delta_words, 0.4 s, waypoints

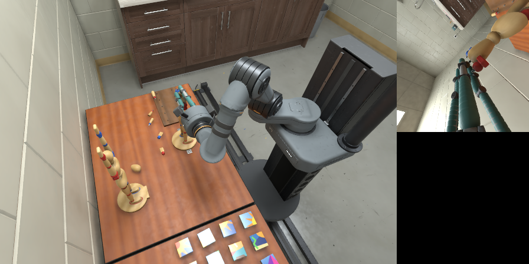R -65 594 646, -38 5 92, -5 100 -8, 21. Base. Camera 920, 0 79 61, 100 0 0

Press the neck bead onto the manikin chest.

R down 4 tipaway 0 close 2
